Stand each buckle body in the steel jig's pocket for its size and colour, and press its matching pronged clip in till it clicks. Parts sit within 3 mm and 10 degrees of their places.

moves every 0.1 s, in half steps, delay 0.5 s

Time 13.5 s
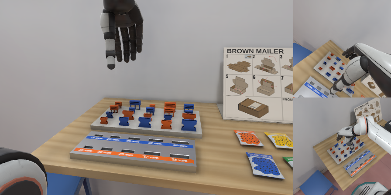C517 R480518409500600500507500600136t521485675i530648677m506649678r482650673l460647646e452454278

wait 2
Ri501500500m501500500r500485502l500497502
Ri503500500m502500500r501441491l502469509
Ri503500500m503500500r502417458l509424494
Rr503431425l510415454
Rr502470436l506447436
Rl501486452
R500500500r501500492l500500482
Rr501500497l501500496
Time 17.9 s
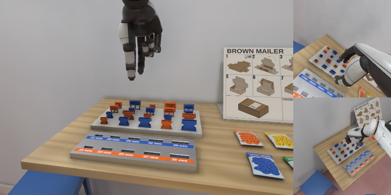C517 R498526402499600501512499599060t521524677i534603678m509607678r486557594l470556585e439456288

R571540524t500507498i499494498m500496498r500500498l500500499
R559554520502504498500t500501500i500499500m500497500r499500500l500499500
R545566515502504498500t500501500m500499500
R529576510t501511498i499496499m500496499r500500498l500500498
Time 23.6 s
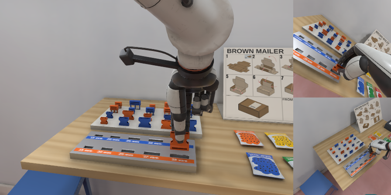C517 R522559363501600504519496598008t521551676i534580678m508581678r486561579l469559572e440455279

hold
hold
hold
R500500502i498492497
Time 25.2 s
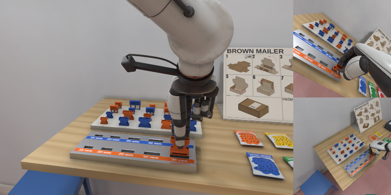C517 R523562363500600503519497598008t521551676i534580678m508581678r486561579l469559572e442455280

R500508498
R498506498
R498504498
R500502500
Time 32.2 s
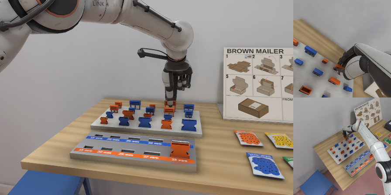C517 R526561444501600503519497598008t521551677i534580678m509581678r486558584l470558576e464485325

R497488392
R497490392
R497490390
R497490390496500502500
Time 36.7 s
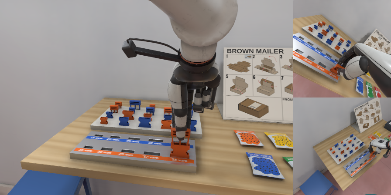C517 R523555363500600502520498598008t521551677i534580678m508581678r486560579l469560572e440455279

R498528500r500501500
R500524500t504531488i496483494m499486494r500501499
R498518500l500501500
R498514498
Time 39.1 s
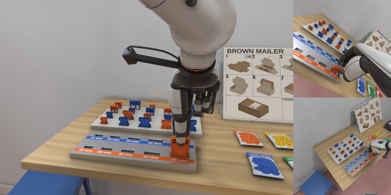C517 R523556364500600503520497598024t521544677i534589679m509588678r486558585l469557577e440455279

R529516588r500500503l500500502
R529520586l501500502
R525524580
R522526569l501499501
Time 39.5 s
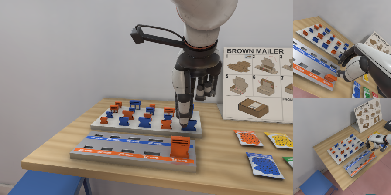C517 R528550376499600502520498598023t521544677i534588678m509589678r486557591l469556582e446457285

R515524547
R509522525
R501514510
R500506502
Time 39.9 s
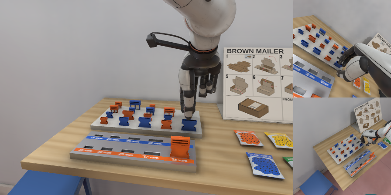C517 R534554395499600501519499598023t521545677i534588678m509589678r486557594l470556584e457464297

hold
R498500496
hold
hold
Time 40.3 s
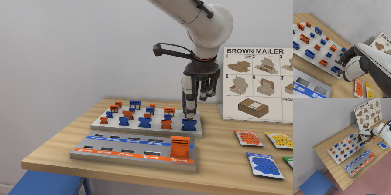C517 R537559402500600502519498598023t521545677i534588678m509589678r486557594l470555585e461468302

hold
R498508498
R498516498
R498522498
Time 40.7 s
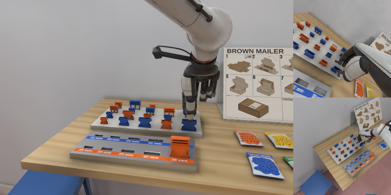C517 R537560402500600503519497598023t521545677i534588678m509589678r486557594l470555585e461467302

R498520498t500503500i500498500m500497500
R498516498t500506500i500496500m500495500
R498510498m500495500
Rt500505500i500496500m500495500
Rt500505500i500496500m500495500
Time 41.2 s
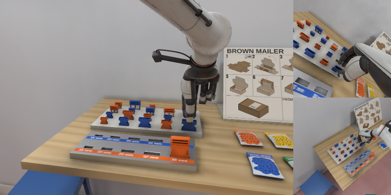C517 R537563402500600503519497598023t521545677i534588678m509589678r486557594l470555585e462468302

Rt500500499i500496500m500495500
Rt500500499i499495500m500500499
Rt500507498i499499499m499498498r500500499
Rt501513497i499499499m499496498r500500496l500501497
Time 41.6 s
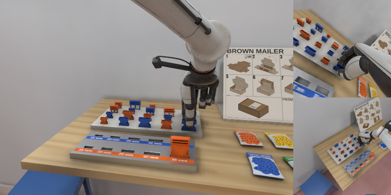C517 R537566402500600503519497598012t521550677i534584678m509583678r486557594l470555585e462468302

Rt502517496i499497498m499494498l501500496
Rt501514496i499495498r500500496l501501496
R500496500t501512496i499494498m500492497r500500496l501501496
R500484500r500500496
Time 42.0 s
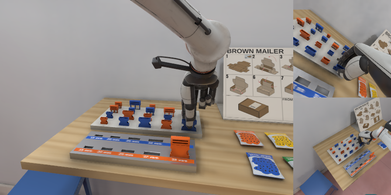C517 R537566402500600503519497598010t521550677i534581678m509581678r486557594l470555585e462468302

R496474496r500501496l500501497
R489470479r500501496l500501497
R480474459502502500500
R470478436m499493497r499501496l500501497
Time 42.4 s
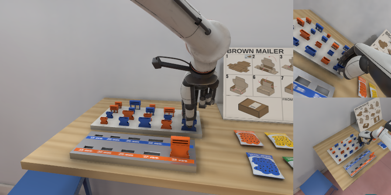C517 R537566402500600503519497598008t521553677i534582678m509582678r486557589l470556580e462468302

R463484422
R466492426500502500500
R472500440r500502498l500501498
R480508461
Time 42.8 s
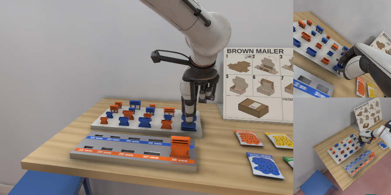C517 R535561398501600504519496598008t521552676i534582678m509581678r486558584l470558576e459465299

R489512479
R496512494
R500508498
hold
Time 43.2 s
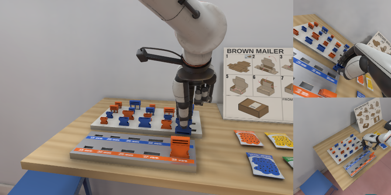C517 R528559383501600505521495598008t521552676i534582678m509581678r486559581l469559573e449458288

R498500498
hold
hold
R500498500
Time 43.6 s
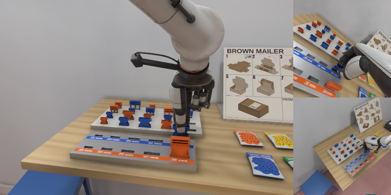C517 R526562380501600504521496598008t521552676i534582678m509581678r486560580l469559572e449458287

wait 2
R498502498500496500500
R498504498500494500500t500512496r499501499
R500506498
R500506498
R498508498
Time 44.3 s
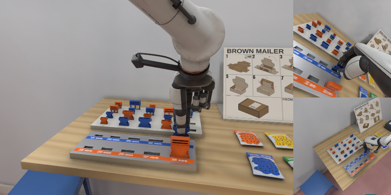C517 R526562380501600504521496598008t521552676i534582678m509581678r486560580l469559572e449458288

R498508498
R498508498
R500506498
R500506498
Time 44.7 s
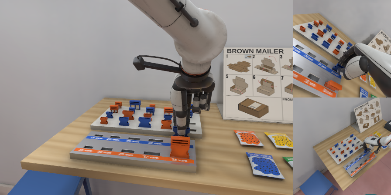C517 R526563380501600504518496598008t521552676i534582678m509581678r485561579l469559572e450459288

hold
hold
hold
Rt500509498i499496499m500495498
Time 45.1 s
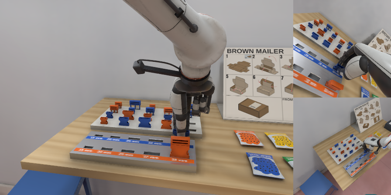C517 R526565380500600504518496598008t521552676i534582678m509581678r485561579l469559572e450459288

R498498500t500503499i500499499m500498499
Rt500499500i500501500m500501500
Ri500502500
R500496498t500499500i500502500m500502500
R500492498t500498500i500503500m500503500
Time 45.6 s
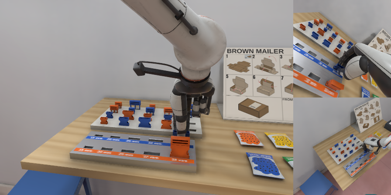C517 R526566380501600504518496598008t521552676i534582678m509581678r485561579l469559572e451459289

R498482500t500494500i500505500m500507500r500499502l500499502
R498468502i500503501m500505500r501496505
R493454512r500498508l501497507
R484446525r500499505l501499504
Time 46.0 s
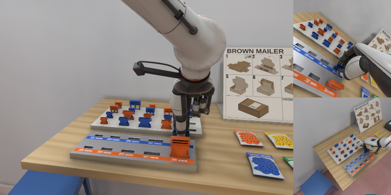C517 R526566380500600504518496598012t521550677i534584678m509582678r485561579l469559572e451459289

R471456550i500501500r500500503l501498507
R459470574r500500503l501499506
R455486585
R452494589r500500503
